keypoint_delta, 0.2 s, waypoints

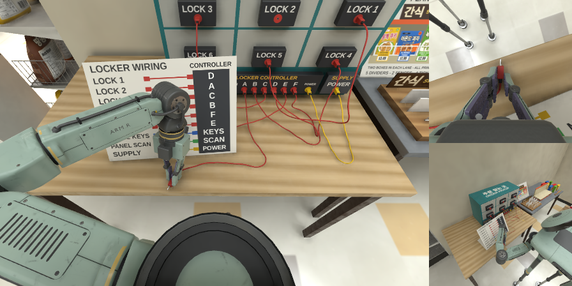R -125 539 279, -10 95 -31, -95 1 33, 12. Base. Head 0 53. Camera 562, 0 80 60, 100 0 0

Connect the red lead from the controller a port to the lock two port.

R502491501491500505513500497 B500500500
